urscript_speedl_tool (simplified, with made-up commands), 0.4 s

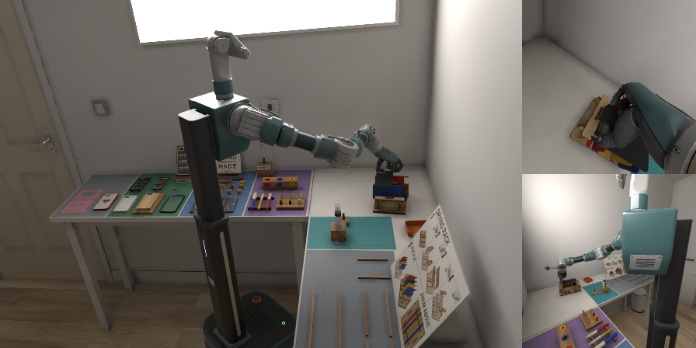R 463 1007 1826, -1 100 1, 98 1 -22, 25, tips 18 19 107, 17 73 108, 6 45 63, -10 43 56, -22 42 51. Base. Camera 1115, -5 46 89, 99 11 0

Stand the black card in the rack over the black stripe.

speedl(in_tool([0.000, 0.000, 0.000, 0.00, 0.00, 0.00]), a=5)
rq_move(175)
set_thumb([-0.003, -0.001, 0.000])
set_index([-0.001, 0.007, -0.002])
set_middle([0.000, -0.003, 0.020])
set_ring([0.000, -0.002, 0.015])
set_little([0.000, -0.001, 0.010])
set_base([0.000, 0.000, 0.000])
